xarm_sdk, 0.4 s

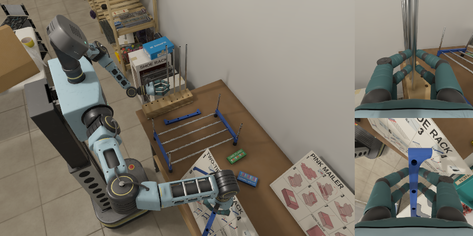R 350 -613 329, 0 0 -100, 60 -80 0, 12, tips 18 -14 131, 19 14 131, -19 13 131, -19 -14 130. L 510 180 156, 96 -26 0, -26 -96 0, 4, tips 19 10 131, 19 -10 131, -19 -10 131, -19 10 130. Base. Camera 96 -802 1273, 26 53 -81, 89 -45 -1
right.set_servo_cartesian([350.2, -612.7, 328.5, -179.8, 0.0, 37.1])
right.set_gripper_position(88)
right.move_thumb(18.5, -13.9, 130.5)
right.move_index(18.6, 13.8, 130.6)
right.move_middle(-18.6, 13.2, 130.6)
right.move_ring(-18.6, -14.5, 130.0)
left.set_servo_cartesian([509.9, 180.2, 156.1, 52.5, -89.8, 112.3])
left.set_gripper_position(29)
left.move_thumb(18.7, 10.0, 130.9)
left.move_index(18.6, -10.0, 130.9)
left.move_middle(-18.6, -10.1, 130.5)
left.move_ring(-18.6, 10.1, 130.3)
base.move(0.0, 0.0, 0.0)

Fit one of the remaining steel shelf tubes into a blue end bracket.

right.set_servo_cartesian([350.3, -612.7, 328.5, -179.9, 0.0, 37.1])
right.set_gripper_position(3)
right.move_thumb(18.5, 5.2, 122.3)
right.move_index(18.6, -17.1, 112.6)
right.move_middle(-18.6, -16.7, 112.6)
right.move_ring(-18.6, 13.3, 113.3)
left.set_servo_cartesian([522.7, 122.6, 203.8, 33.5, -89.0, 130.0])
left.set_gripper_position(0)
left.move_thumb(18.8, -2.7, 125.2)
left.move_index(18.6, 8.9, 121.0)
left.move_middle(-18.6, 6.9, 122.2)
left.move_ring(-18.6, -7.1, 121.9)
base.move(-0.1, 0.1, 0.0)
